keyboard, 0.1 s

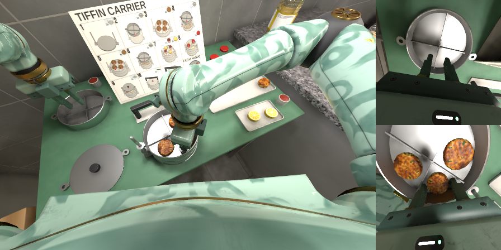R -1 368 146, 0 100 0, 28 0 96, 58. L -405 361 277, 0 100 0, 90 0 44, 29. Base. Camera 435, 0 89 46, 100 0 0

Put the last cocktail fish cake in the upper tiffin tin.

R> r15 w1
